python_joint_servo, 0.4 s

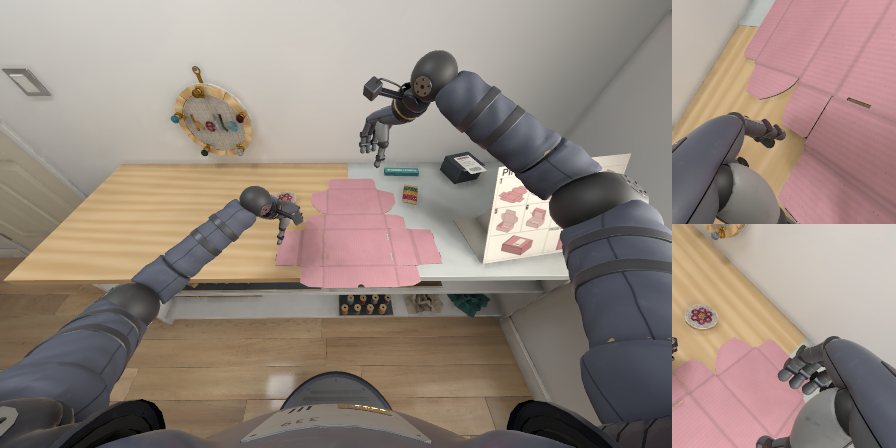R joints 83 31 -66 85 71 -77 34, 633 -89 305, -11 13 -99, 94 34 -6, 57, tips 15 11 124, 21 83 126, 4 83 125, -13 83 122, -28 85 109. L joints 41 31 -48 93 37 -71 17, 589 153 55, -5 10 -99, -91 41 9, 96, tips 15 12 123, 24 -105 124, 6 -106 125, -10 -40 66, -21 -39 60. Torso joints 724. Base. Head 0 50. Camera 128 0 631, 64 0 -77, 0 -100 0
right.servo_j([1.449, 0.539, -1.144, 1.480, 1.240, -1.343, 0.587])
right.gripper.move(0.057)
right.move_thumb(0.015, 0.011, 0.124)
right.move_index(0.021, 0.083, 0.126)
right.move_middle(0.004, 0.083, 0.125)
right.move_ring(-0.013, 0.083, 0.122)
right.move_little(-0.028, 0.085, 0.109)
left.servo_j([0.717, 0.546, -0.832, 1.617, 0.638, -1.237, 0.299])
left.gripper.move(0.096)
left.move_thumb(0.015, 0.012, 0.123)
left.move_index(0.024, -0.105, 0.124)
left.move_middle(0.006, -0.106, 0.125)
left.move_ring(-0.010, -0.040, 0.066)
left.move_little(-0.021, -0.039, 0.060)
torso.move(0.724)
base.move(0.000, 0.000, 0.000)
head.move(0.001, 0.873)

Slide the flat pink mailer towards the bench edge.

right.servo_j([1.137, 0.676, -1.015, 1.480, 1.116, -1.195, 0.306])
right.move_thumb(0.015, 0.010, 0.124)
right.move_little(-0.028, 0.086, 0.109)
left.servo_j([0.719, 0.546, -0.831, 1.620, 0.639, -1.241, 0.300])
left.move_index(0.024, -0.106, 0.124)
left.move_middle(0.005, -0.106, 0.125)
left.move_ring(-0.010, -0.040, 0.067)
torso.move(0.723)
head.move(0.003, 0.872)
